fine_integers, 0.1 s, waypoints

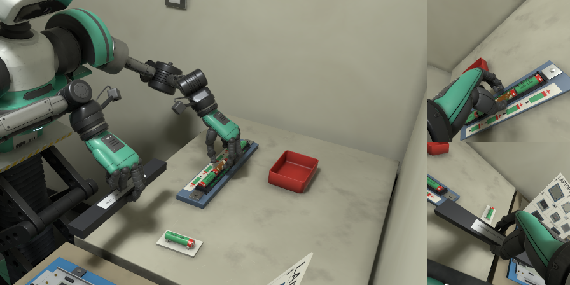R 444 -93 112, -1 0 -100, 100 1 -1, 30, tips 15 22 124, 23 67 126, 6 67 125, -10 43 55, -22 42 51. L 521 216 53, 0 1 -100, -100 -3 0, 26, tips 15 -26 125, 24 -66 126, 7 -68 126, -10 -40 66, -21 -39 60. Base. Camera 927 -680 651, -38 79 -48, 88 46 6
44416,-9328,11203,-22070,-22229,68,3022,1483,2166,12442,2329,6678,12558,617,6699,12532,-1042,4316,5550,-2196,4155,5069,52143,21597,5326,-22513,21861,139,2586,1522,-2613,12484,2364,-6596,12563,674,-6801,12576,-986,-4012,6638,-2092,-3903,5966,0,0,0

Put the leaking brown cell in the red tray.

44414,-9318,11218,-22011,-22155,98,1494,1771,5063,11531,2144,5063,11983,567,5408,12031,-1065,4351,5526,-2153,4151,5067,51917,21346,3665,-22600,21938,73,1238,1522,-3211,12477,2366,-5847,12569,675,-6045,12561,-990,-4017,6651,-2056,-3914,5946,42,36,-10
